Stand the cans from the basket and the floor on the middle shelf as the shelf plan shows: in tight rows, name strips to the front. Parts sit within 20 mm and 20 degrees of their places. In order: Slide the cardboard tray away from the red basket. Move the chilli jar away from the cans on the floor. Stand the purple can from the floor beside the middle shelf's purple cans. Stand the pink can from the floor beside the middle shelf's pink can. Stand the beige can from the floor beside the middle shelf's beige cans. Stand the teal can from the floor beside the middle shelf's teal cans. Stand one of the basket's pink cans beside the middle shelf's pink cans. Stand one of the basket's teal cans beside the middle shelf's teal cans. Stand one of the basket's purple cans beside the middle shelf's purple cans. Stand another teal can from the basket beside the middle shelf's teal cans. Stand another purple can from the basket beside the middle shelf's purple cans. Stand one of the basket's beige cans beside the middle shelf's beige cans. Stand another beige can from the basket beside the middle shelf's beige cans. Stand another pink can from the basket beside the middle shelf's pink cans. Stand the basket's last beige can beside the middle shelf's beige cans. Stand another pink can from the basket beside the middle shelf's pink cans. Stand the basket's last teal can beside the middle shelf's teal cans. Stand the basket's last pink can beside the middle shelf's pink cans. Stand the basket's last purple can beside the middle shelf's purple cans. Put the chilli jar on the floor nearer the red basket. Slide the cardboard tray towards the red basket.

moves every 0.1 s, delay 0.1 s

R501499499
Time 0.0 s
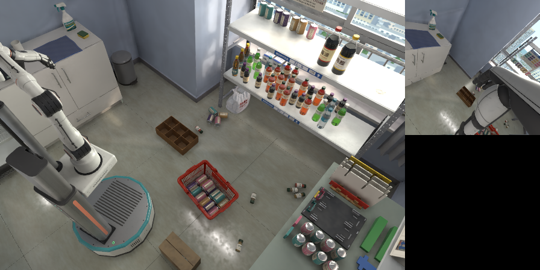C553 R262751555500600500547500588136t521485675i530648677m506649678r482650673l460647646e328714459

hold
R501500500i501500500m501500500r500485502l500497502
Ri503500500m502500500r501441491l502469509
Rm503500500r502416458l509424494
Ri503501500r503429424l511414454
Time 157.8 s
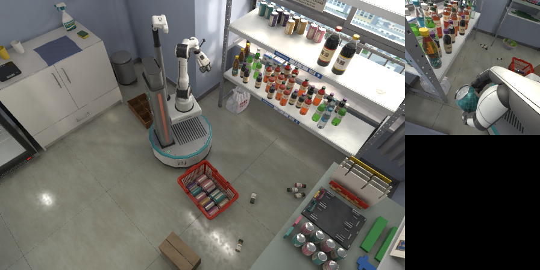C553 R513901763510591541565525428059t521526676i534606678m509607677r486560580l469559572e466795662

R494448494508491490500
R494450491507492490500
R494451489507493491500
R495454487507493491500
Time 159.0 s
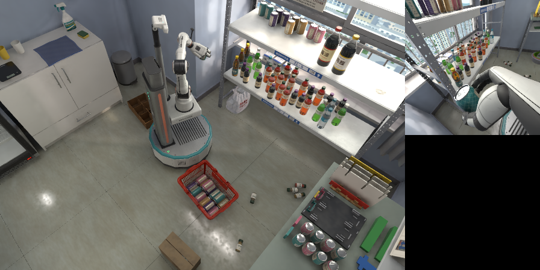C553 R509861755521576562585517450059t520526676i534606678m509607677r486560580l469559572e464798627

B500500492
B500500477
B500500461
B500500449
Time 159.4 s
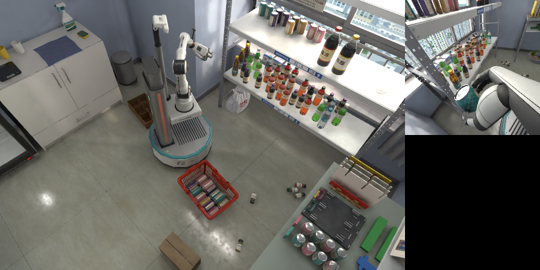C553 R516861751525576560582517445059t520526676i534606678m509607677r486560580l469559572e463798626

B500500439
B500500433
Rt504531494m499484496r499501499 B501500432
B501501437
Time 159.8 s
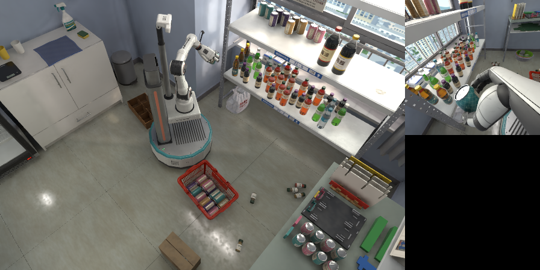C553 R535861737536576554569517430059t520526676i534606678m509607677r486560579l469559572e459798624

B500501444
B500500455
B500500471
B500500486
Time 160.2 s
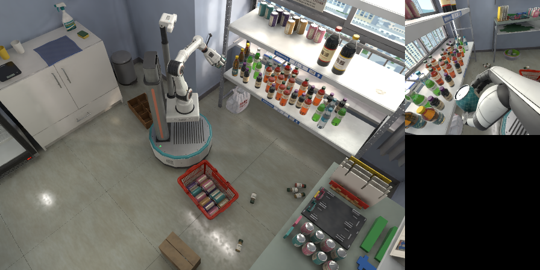C553 R547861724543576549559517421059t521526677i534606678m509607678r485561579l469559572e456798623

hold
hold
hold
R502493502500500499500
R505486505501500498500
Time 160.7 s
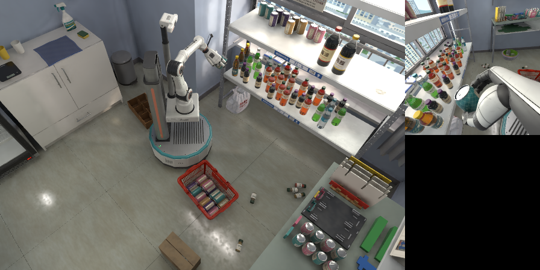C553 R548861724544576548559517421059t521526677i534606678m509607678r485561579l469559572e456798624

R508478508501500496500
R510473509501499495500
R511470509502499495500
R511468509502500494500
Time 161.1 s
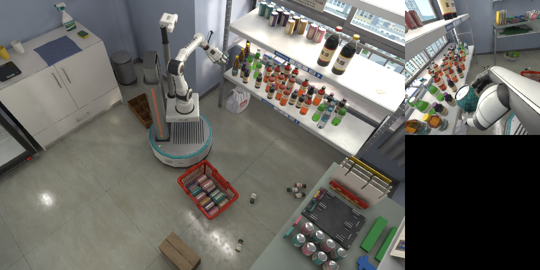C553 R551851728548572550560514422059t521526677i534606678m509607678r485561579l469559572e457798626

R509467508502500493500
R508467508502500493500
R508466507502500493500
R508465506502500493500
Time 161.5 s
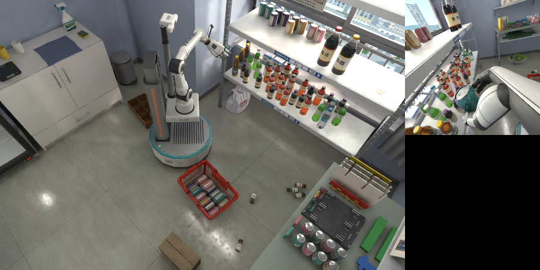C553 R556836732554567551561510422059t521526677i534606678m509607678r485561579l469559572e458797629

R507465505502500493500
R507466504502500493500
R506466504502500494500
R506465503503501494500
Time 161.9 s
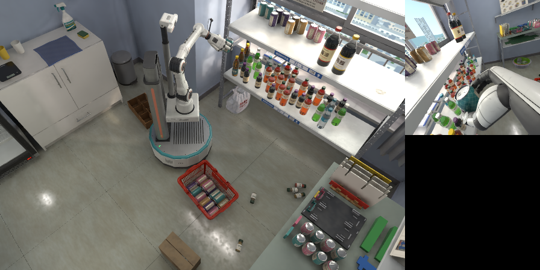C553 R560821735561560553562506422059t521526677i534606678m509607678r485561579l469559572e459796630

R505465502503501493500
R505465502503501493500
R505467502502501494500
R505468502502501494500
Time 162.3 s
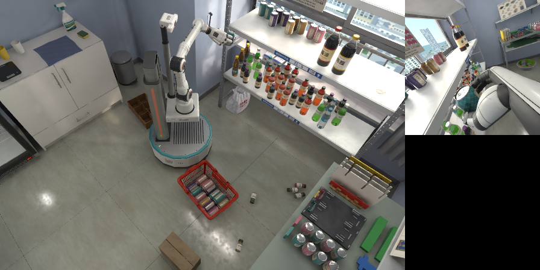C553 R562805736567552553561503421059t521526677i534606678m509607678r485561579l469559572e460796633

R505469502503501494500
R505470502503501494500
R505472502502501494500
R505473502502501495500
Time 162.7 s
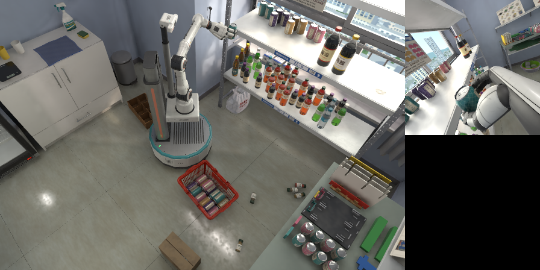C553 R565792737571545554560500420059t521526677i534606678m509607678r485561579l469559572e462795636

R506474503502501495500
R507476505502501495500t503531493i499485498r500501500
R508480506502501496500
R508482507502501497500
